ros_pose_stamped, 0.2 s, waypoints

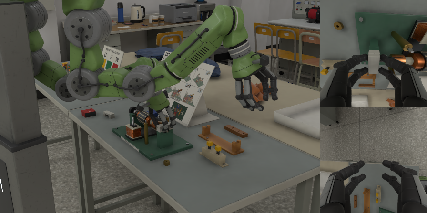R 374 -614 1122, 25 -35 -90, -94 15 -32, 41, tips 19 -29 147, 18 29 147, -18 29 147, -18 -29 147. L 416 -164 904, 28 -5 -96, 19 98 0, 25, tips 18 21 146, 18 -20 145, -18 -20 146, -18 21 146. Base. Camera -551 -1173 1488, 64 69 -34, 72 -69 -2
right_pose: {position: {x: 0.3736, y: -0.6141, z: 1.1218}, orientation: {x: 0.614, y: -0.757, z: 0.222, w: 0.014}}
right_gripper: {position: 0.0414}
right_thumb: {thumb_x: 0.0185, thumb_y: -0.0287, thumb_z: 0.1465}
right_index: {index_x: 0.0184, index_y: 0.0286, index_z: 0.1465}
right_middle: {middle_x: -0.0184, middle_y: 0.0287, middle_z: 0.1465}
right_ring: {ring_x: -0.0184, ring_y: -0.0288, ring_z: 0.1466}
left_pose: {position: {x: 0.4163, y: -0.1642, z: 0.9041}, orientation: {x: 0.092, y: 0.985, z: -0.011, w: 0.144}}
left_gripper: {position: 0.0252}
left_thumb: {thumb_x: 0.0184, thumb_y: 0.0215, thumb_z: 0.1459}
left_index: {index_x: 0.0184, index_y: -0.0197, index_z: 0.1452}
left_middle: {middle_x: -0.0184, middle_y: -0.0203, middle_z: 0.1455}
left_ring: {ring_x: -0.0184, ring_y: 0.0206, ring_z: 0.1460}
base: {forward: 0.0000, left: 0.0000, turn_left: 0.000}

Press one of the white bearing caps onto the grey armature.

right_pose: {position: {x: 0.3734, y: -0.6139, z: 1.1218}, orientation: {x: 0.614, y: -0.757, z: 0.222, w: 0.014}}
right_gripper: {position: 0.0416}
right_thumb: {thumb_x: 0.0185, thumb_y: -0.0280, thumb_z: 0.1465}
right_index: {index_x: 0.0184, index_y: 0.0290, index_z: 0.1466}
right_middle: {middle_x: -0.0184, middle_y: 0.0289, middle_z: 0.1466}
right_ring: {ring_x: -0.0184, ring_y: -0.0291, ring_z: 0.1467}
left_pose: {position: {x: 0.4160, y: -0.1633, z: 0.9043}, orientation: {x: 0.092, y: 0.985, z: -0.011, w: 0.144}}
left_gripper: {position: 0.0285}
left_thumb: {thumb_x: 0.0184, thumb_y: 0.0221, thumb_z: 0.1459}
left_index: {index_x: 0.0184, index_y: -0.0221, index_z: 0.1457}
left_middle: {middle_x: -0.0184, middle_y: -0.0224, middle_z: 0.1465}
left_ring: {ring_x: -0.0184, ring_y: 0.0226, ring_z: 0.1460}
base: {forward: -0.0001, left: 0.0000, turn_left: 0.000}
